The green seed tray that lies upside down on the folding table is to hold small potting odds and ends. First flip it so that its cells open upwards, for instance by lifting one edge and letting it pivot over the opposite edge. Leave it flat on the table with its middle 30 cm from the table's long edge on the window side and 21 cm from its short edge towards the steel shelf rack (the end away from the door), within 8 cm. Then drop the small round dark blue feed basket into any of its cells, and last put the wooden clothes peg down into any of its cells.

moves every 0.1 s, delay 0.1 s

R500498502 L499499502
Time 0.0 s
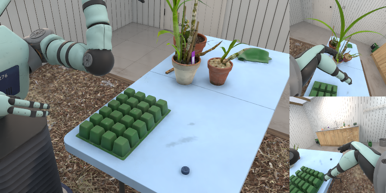C534 R435588376548553570585491449081t513490603i518589604m503590605e366623318 L496560491583550474486475404081t513510603i518411604m503411605e464590437

L498499502501499503500
L496501503504498507500
R499499501 L493503504508497512500
L490503505510496517500
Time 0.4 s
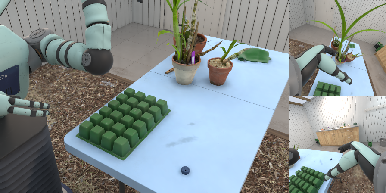C534 R435588376548553570585491448081t513490603i518589604m503590605e366623318 L495561491579557479490478403081t513510603i518411604m503411605e464590436

L488505506512494523500e498502497
L486507506514492528500e500507499
R502500502500500498500 L484509506514489532500e503512501
R505501503500500496500 L481512506514486537500e504516502
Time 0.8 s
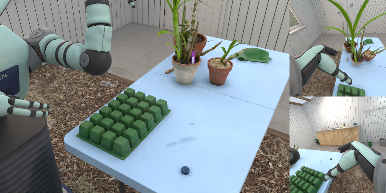C534 R435588376548552570585490448081t513490603i518589604m503590605e365623318 L488565494553585500505497400081t513510603i518411604m503410605e463590435

R508504504501499493500 L480514506514484540500e506523504
R511506505501499490500 L479515506512483542500e506527505
R513509507501498488500 L479517507510480542500e505529505
R515510509501498485500 L479518508508477541500e504531506
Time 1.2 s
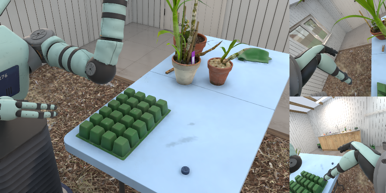C534 R439591378553545571584480449081t513490603i518589604m503590605e366631321 L477572496491596525523526406081t513510603i518411604m503410605e465598437

R517513513501497483500 L480518508505475540500e504532509
R519516517501495481500 L480518509503472539500e505534514
R519518521500494479500 L481518510502469536500e507535519
R519519524499493477500 L482517511500466533500e508535525
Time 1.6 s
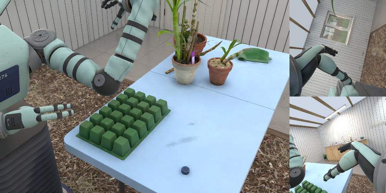C534 R448597383559529576579459455081t513490603i518589604m503590605e366650333 L466579499430570514535551421081t513510603i518411604m503410605e468612442

R519520528497491477500 L483516512498463531500e509534531
R518520531494489479500 L484514514498461528500e508532537
R517519532491489481500 L486512515498459523500e507531544
R518519533489489483500e515456460 L488510515499458519500e505529551
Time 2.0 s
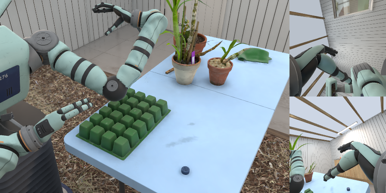C534 R456606396554516583566431470081t513490603i518589604m503590605e365662344 L458585502412531464547569445081t513510603i518411604m503410605e472627456

R518520530485490487500 L491507514500456516500e502528557
R516520523481492492500 L493505514502455512500e496528562
R513519520477494496500 L494503514504454508500e489527568
R511517519475495499500 L495501514507454506500e478528575
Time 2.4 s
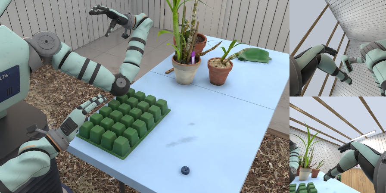C534 R464616408546528584555416498081t513490603i518589604m503590605e374640329 L456587506450516415556581483081t513510603i518411604m503410605e473639481

R510518518475497502500 L500502513511455504500e468527580
R502495496507502501500 L506501502500499501500
hold
R500496497 L504499500500499501500
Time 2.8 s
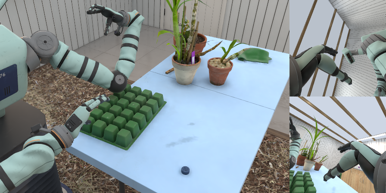C534 R464618410545535582554416505081t513490603i518589604m503590605e379630327 L455587507461517409557581491081t513510603i518411604m503410605e471642491

hold
R502499503500500500500 L505499499500499501500
L502501502500500500500
hold
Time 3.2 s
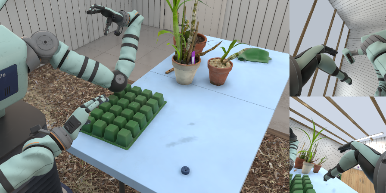C534 R464618410546534582554416505081t513490603i518589604m503590605e378632327 L455587508462517409558581491081t513510603i518411604m503410605e471642491

L502500501e504493490
Le505492488
R499498501
hold
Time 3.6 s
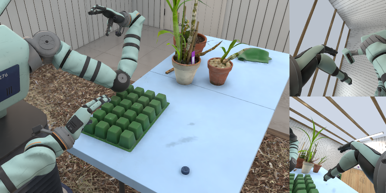C534 R465618410545534582554416505081t513490603i518589604m503590605e378632327 L456588508462517409557582491081t513510603i518411604m503410605e473640489

hold
hold
L495496502498498499500
L490492503496495497500e500499504
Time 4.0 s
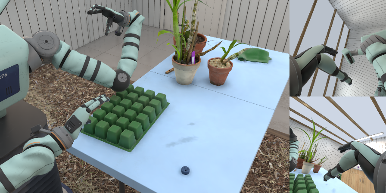C534 R465618410546534582554416505081t513490603i518589604m503590605e377632327 L455587508462517409558581491081t513510603i518411604m503410605e473639489

L485487504494493495500e500499508
R498497502 L482484505493491494500
R498493502498500500500 L478481506493487493500
R499488503497499501500 L476480506493483492500
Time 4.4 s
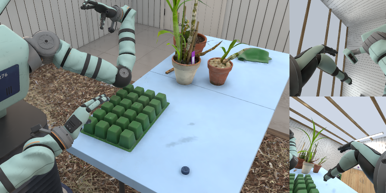C534 R465617410545534582554416505081t513490603i518589604m503590605e377632327 L449581510476511404565575492081t513510603i518411604m503410605e474636492

R499482504495499501500 L477481506497479493500
R499480505493500502500 L480484506502477494500e498488537
R498482509490499503500 L488490505508476496500e491493542
R497488513487498503500 L496495503512476498500
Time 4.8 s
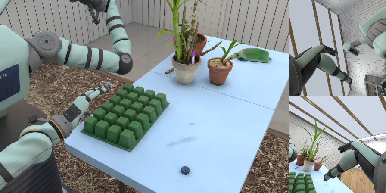C534 R465611411544543579556418513081t513490603i518589604m503590605e379627326 L441574512510512401572568515081t513510603i518411604m503410605e475629505

R497497517485498504500 L502499503515478499500
R496507520484498504500 L507502503517479499500
R495514522483498504500 L511504502519479500500
R495518523483498504500 L514505502519480500500e459510546
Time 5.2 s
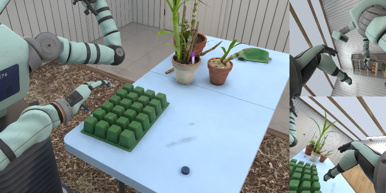C534 R463612418538562568560427533081t513490603i518589604m503590605e385615326 L444575513543534416561557555081t513510603i518411604m503410605e466629526

R495522524483498504500 L517506502520481500500e453508546
R495525524483498504500 L519507502520481501500e458500538
R495526522484498504500 L520507501520481501500
R496527521485498504500 L521508501520482500500
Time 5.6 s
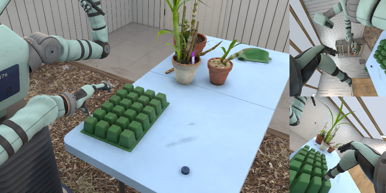C534 R462624428532580551563442552081t513490603i518589604m503590605e393609331 L453579515563556447540536585081t513510603i518411604m503410605e447631546

R496527519486499504500 L519508501518484500500
R496526517487499504500 L517507502515486501500
R497523514489499503500 L515505502513489501500
R497520511491499502500 L512504501510491501500
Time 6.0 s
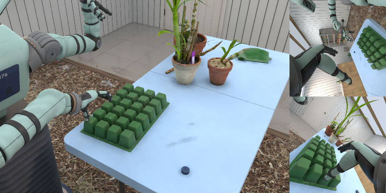C534 R460636435526590534564458564081t513490603i518589604m503590605e401606339 L462583516571568479519511598081t513510603i518411604m503410605e436626555

R498515507493499501500 L508503500508492500500
R499510503495499501500 L505502501505494500500
R498505501 L502500501502497500500
R498501500499500500500
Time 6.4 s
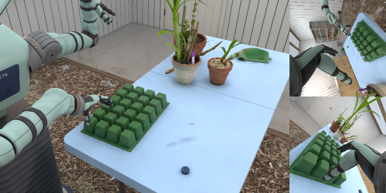C534 R460643438524594526564465568081t513490603i518589604m503590605e405605343 L466585517571570494508501600081t513510603i518411604m503410605e433622557

R499499500
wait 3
R498498501 L498498500
R498497501 L498497500
hold
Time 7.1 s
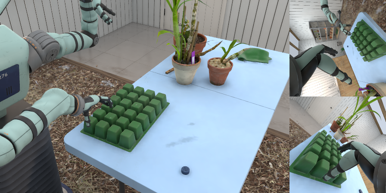C534 R460643438524594525564466569081t513490603i518589604m503590605e405605344 L466585517572570494508500600081t513510603i518411604m503410605e432622557

hold
R498499500
hold
R499502500
R499508500
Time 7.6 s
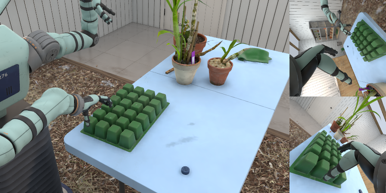C534 R460643438524594525564466569081t513490603i518589604m503590605e405605344 L466585517572570494508500600081t513510603i518411604m503410605e433622558

R498514501500499500500
R498518501
R498519501
R498518500
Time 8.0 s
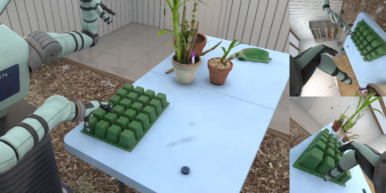C534 R460651438523594525564466569081t513490603i518589604m503590605e405609344 L466585517572570494508500600081t513510603i518411604m503410605e433622558

R499514500500499500500
R499510501
R499509500
R499508500
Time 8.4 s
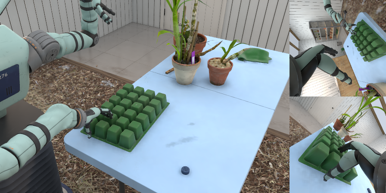C534 R459657438523594526563466570081t513490603i518589604m503590605e404614344 L466585517572570494508500600081t513510603i518411604m503410605e433622558

R498506500
hold
Rm500496501
Ri500498501
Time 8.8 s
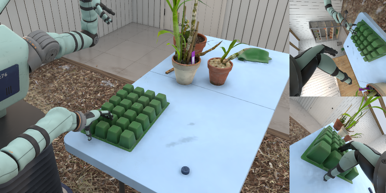C534 R459659438524594526563465569081t513490603i518591604m503593604e404617344 L466585517572570494508500600081t513510603i518411604m503410605e433622558

Rm500495502
R498501499m500494502
R496501496i500498501
R493501491i500497501m500493501
R490501487m500492501
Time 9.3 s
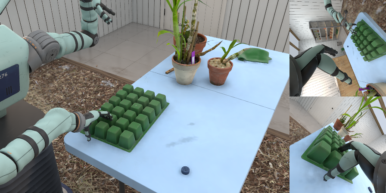C534 R458659437524593526563465569081t513490603i518590604m503593605e403617343 L466585517572570494508500600081t513510603i518411604m503410605e433622558

R488501484499499501500m500492501
R486501480m500492501
R483501477m500492502
R482501475499499501500
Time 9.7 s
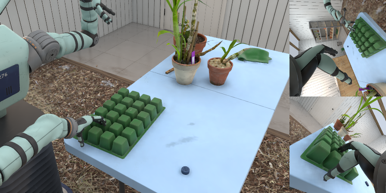C534 R453659429524593526562464570081t513490603i518589604m503591605e398616337 L466585517572570494508501600081t513510603i518411604m503410605e433622557

R482501474i500498501
R483502476499499502500m500492502
R485502480
R488502483
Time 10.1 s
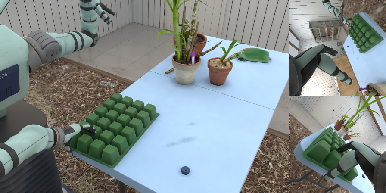C534 R446659418524593527561464571081t513489603i518589604m503591605e388613327 L466585517572570494508500600081t513510603i518411604m503410605e433622557

R490502487m501491501
R492501490
R495501494
Rm500491501
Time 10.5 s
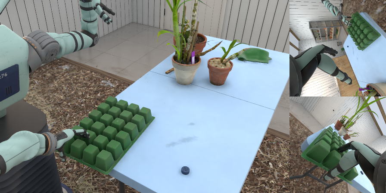C534 R442658413524593527561464571081t513489603i518588604m504590605e382611323 L466585517572570494508500600081t513510603i518411604m503410605e433622557

hold
Rm500491501
hold
R498499499500499500500
R497494497502499499500i499500500
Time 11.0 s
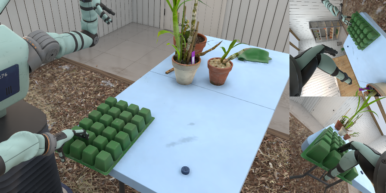C534 R442658412523593527561464571081t513489603i518588605m504589605e382610323 L466585517572570494508500600081t513510603i518411604m503410605e433622557

R496492496504500497500
R495495496507500494500i500501499m500499500
R494499495510499491500m500506499
R494502494512499490500m500507499
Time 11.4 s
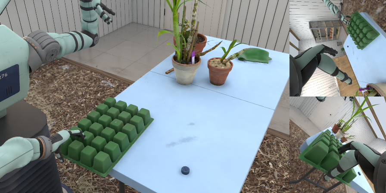C534 R441656410530589535557454568081t513489603i517587605m504582606e376613320 L466585517572570494508500600081t513510603i518411604m503410605e433622557

R493504493514499489500m500506499
R493506493516499487500
R495507494517499486500i500504499 L499499501
R497508498517500486500m500501500
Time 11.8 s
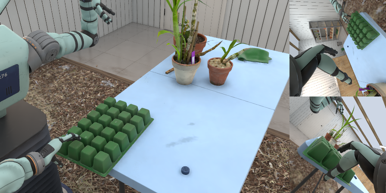C534 R439658408544572554545431556081t513489603i518585605m504589605e363626318 L466585517572570494508500600081t513510603i518411604m503410605e433622558

R499509501517500486500
R500509502517500486500
R502508504516500487500
R505506507515500488500
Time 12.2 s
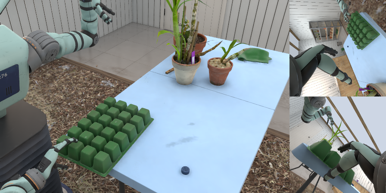C534 R439661408556545569528411536081t513489603i518588604m504590605e355642324 L466585517572570494508500600081t513510603i518411604m503410605e433622558

R506504509513500490500
R506502509510500492500
R505501509508500494500t500505501i500496501m500495500
R505500508506500495500t500510503i500494502m500496501
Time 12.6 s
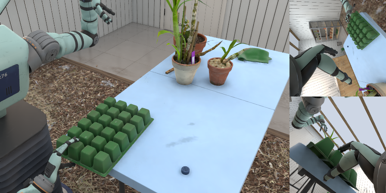C534 R442663412561523576514403518081t513489603i518588604m504590605e357654333 L466585517572570494508500600081t513510603i518411604m503410605e433622558

R504498506504500497500t500501500i500498500m500498500
R501496503t500504500i500496499m500494500
Rt500507500i500493499m500489500
Rt500512500m500488500
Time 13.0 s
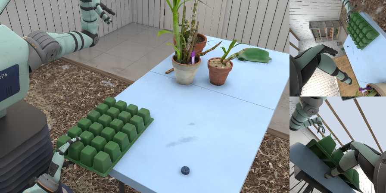C534 R444662414561517577511401513074t513495604i517581606m504584605e359657337 L466585517572570494508500600081t513510603i518411604m503410605e433622558

R500498501t500512500i500492499m500488500
Rt500511500i500489500m500488500
Rt500511500i500488500m500488500
Rt500501500i500494500m500499500
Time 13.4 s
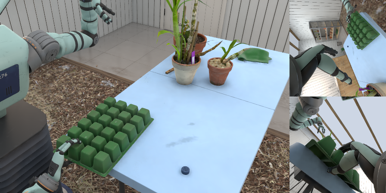C534 R444662414561517577511402513050t513508605i517571605m504571606e359657337 L466585517572570494508500600081t513510603i518411604m503410605e433622558

R499499500t501516498i500491499m500495498
Rt502530493i500482497m500491497
Rt503538489i500476495m500487497
Rt502529491i500475494m500486497
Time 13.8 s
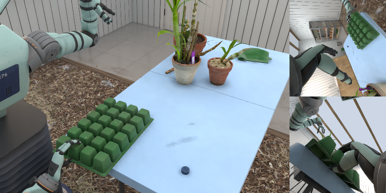C534 R444662414561517577511401513037t514520603i518569605m504569605e359657337 L466585517572570494508500600081t513510603i518411604m503410605e433622558

R500498501499500500500t502525491i499469491m500480495
R500495501500500500500t501521493
R500492501500500500500
R500489501501500499500
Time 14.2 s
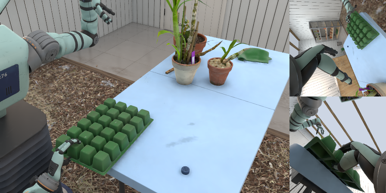C534 R444660414562514577509401511027t514527601i517567605m503567605e359658337 L466585517572570494508500600081t513510603i518411604m503410605e433622558

R500486502502500499500e504497498
R500484502502500499500
R501482502502500498500t501516494i500475492
R501481502503500498500t500513496
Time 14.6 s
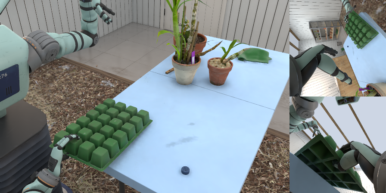C534 R444654414562507578504400505016t514533599i517561604m503562604e360658338 L466585517572570494508500600081t513510603i518411604m503410605e433622558

R501481502503500498500t500509498
R500481502503500498500t500512496i500474490m501483494
R500480502503500498500
R501480502503500497500t501512496i500475490m501484494
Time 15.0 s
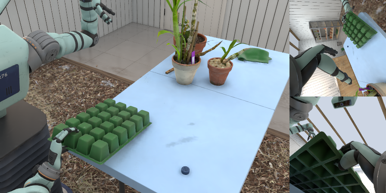C534 R445645415562498578499400498006t513538598i516556604m504557604e361658339 L466585517572570494508500600081t513510603i518411604m503410605e433622558

R501481502504500497500
R501481502504500497500t501507498m500486494
R500481502504500497500
R500481502504500497500
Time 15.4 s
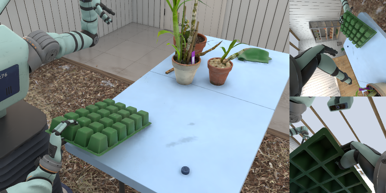C534 R445637415562489578493401491000t514542598i521550604m505552603e363659341 L466585517572570494508500600081t513510603i518411604m503410605e433622558

R500481502504501497500
R500481502504500497500
R500482502503500497500
R500485502503500497500
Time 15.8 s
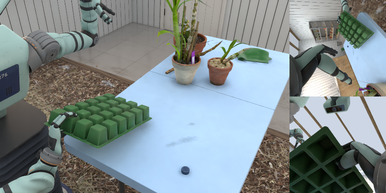C534 R446629416561481577489402485000t513540598i521548603m504550603e365660343 L466585517572570494508500600081t513510603i518411604m503410605e433622558

R500488502503500497500
R500490501503500498500
R500493501
R499496501501500499500t502507498i496482490
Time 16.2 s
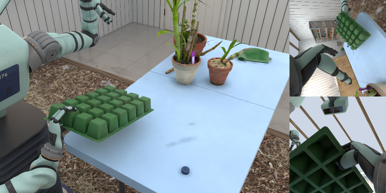C534 R446624416561476576486403481000t513540598i521548603m504550603e366660344 L466585517572570494508500600081t513510603i518411604m503410605e433622558

hold
hold
R503497499501498501500
R507494498502495502500
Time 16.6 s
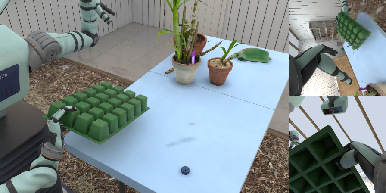C534 R446624416560476576486403481000t512539599i516549603m504549603e367661344 L466585517572570494508500600081t513510603i518411604m503410605e433622558

R510492498503492502500
R514491497504490504500
R518490496505488506500
R520489496506486508500
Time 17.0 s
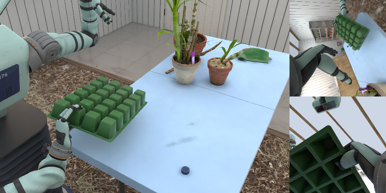C534 R452621415551475582494404474000t512539599i516549603m504549602e373657344 L466585517572570494508500600081t513510603i518411604m503410605e433622558

R522488495508485512500
R524489495509485515500
R525490495508487518500
R524491495508488521500
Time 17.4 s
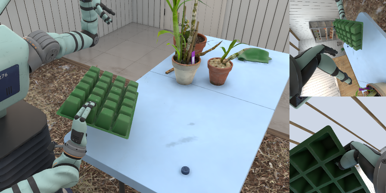C534 R462616413535473589520409464000t512539599i516549603m504549602e382651344 L466585517572570494508500600081t513510603i518411604m503410605e433622558

R522493496507490522500
R520495496505492523500
R518496496504493524500
R517497497503494525500
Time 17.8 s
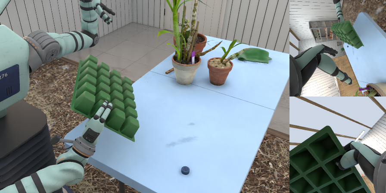C534 R472614411530475592555425462000t512539599i516549603m504549602e386645342 L466585517572570494508500600081t513510603i518411604m503410605e433622558

R516498497501496526500t503507498i501481489m500491495
R514499497499497526500
R513500498499498526500
R512501500498499525500
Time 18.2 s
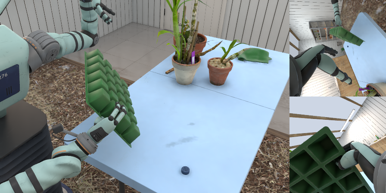C534 R480614409532486594581453466000t512538600i518548603m503549602e387640338 L466585517572570494508500600081t513510603i518411604m503410605e433622558

R509501501497498524500e498533529
R508503499496499525500e502524527
R508504498496502525500e509502512
R508504499496503525500e513487501
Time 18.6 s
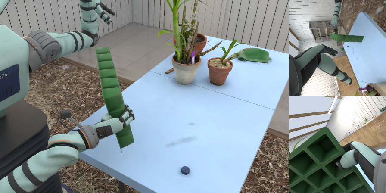C534 R485617409532502595594486469000t513538600i518548603m503549602e387649347 L466585517572570494508500600081t513510603i518411604m503410605e432622558

R508505501495504525500e516480497
R507505501495505525500
R505505501496506525500
R504506502496506525500
